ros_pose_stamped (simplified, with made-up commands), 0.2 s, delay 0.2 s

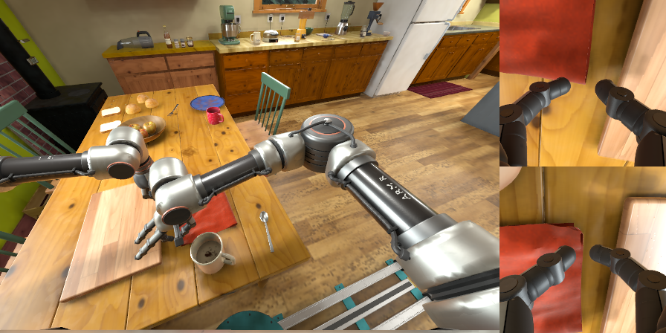R 343 221 813, -12 20 -97, -49 84 24, 12, tips 0 -16 144, 23 97 134, 0 14 146, -23 94 136. L 484 297 820, 4 -8 -100, -43 90 -9, 22, tips 0 21 145, 23 -103 129, 0 -19 146, -23 -102 129. Base. Head 0 45. Camera 131 0 1317, 71 0 -71, 0 -100 0
right_pose: {position: {x: 0.3430, y: 0.2207, z: 0.8134}, orientation: {x: 0.258, y: -0.959, z: -0.115, w: 0.034}}
right_gripper: {position: 0.0118}
right_thumb: {thumb_x: 0.0000, thumb_y: -0.0156, thumb_z: 0.1443}
right_index: {index_x: 0.0230, index_y: 0.0968, index_z: 0.1342}
right_middle: {middle_x: 0.0000, middle_y: 0.0139, middle_z: 0.1456}
right_ring: {ring_x: -0.0230, ring_y: 0.0945, ring_z: 0.1357}
left_pose: {position: {x: 0.4844, y: 0.2973, z: 0.8200}, orientation: {x: -0.224, y: 0.974, z: -0.044, w: 0.008}}
left_gripper: {position: 0.0220}
left_thumb: {thumb_x: 0.0000, thumb_y: 0.0207, thumb_z: 0.1447}
left_index: {index_x: 0.0230, index_y: -0.1025, index_z: 0.1293}
left_middle: {middle_x: 0.0000, middle_y: -0.0189, middle_z: 0.1463}
left_ring: {ring_x: -0.0230, ring_y: -0.1024, ring_z: 0.1290}
base: {forward: 0.0000, left: 0.0000, turn_left: 0.000}
head: {pan: 0.001, tilt: 0.784}

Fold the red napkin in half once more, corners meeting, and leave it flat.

right_pose: {position: {x: 0.3438, y: 0.2198, z: 0.8454}, orientation: {x: 0.258, y: -0.959, z: -0.114, w: 0.035}}
right_gripper: {position: 0.0218}
right_thumb: {thumb_x: 0.0000, thumb_y: -0.0203, thumb_z: 0.1455}
right_index: {index_x: 0.0230, index_y: 0.1022, index_z: 0.1288}
right_middle: {middle_x: 0.0000, middle_y: 0.0182, middle_z: 0.1469}
right_ring: {ring_x: -0.0230, ring_y: 0.1023, ring_z: 0.1288}
left_pose: {position: {x: 0.4965, y: 0.3014, z: 0.8520}, orientation: {x: -0.224, y: 0.974, z: -0.043, w: 0.007}}
left_gripper: {position: 0.0222}
left_thumb: {thumb_x: 0.0000, thumb_y: 0.0215, thumb_z: 0.1452}
left_index: {index_x: 0.0230, index_y: -0.1029, index_z: 0.1291}
left_middle: {middle_x: 0.0000, middle_y: -0.0195, middle_z: 0.1465}
left_ring: {ring_x: -0.0230, ring_y: -0.1031, ring_z: 0.1290}
